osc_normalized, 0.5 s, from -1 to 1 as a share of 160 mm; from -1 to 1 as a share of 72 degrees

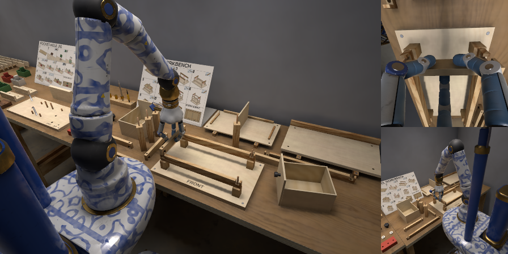R 396 -12 113, -1 2 -100, 85 -53 -2, 25, tips 0 -25 147, 22 11 146, -11 6 147. Base. Camera -241 -477 697, 71 42 -56, 49 -87 -5

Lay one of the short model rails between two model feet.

[-0.001, 0.003, -0.040, 0.000, 0.000, 0.000, 0.85, 0.000, 0.000, 0.000, 0.000, 0.000, 0.000, 0.000, 0.000, 0.000, 0.000, 0.000, 0.000]
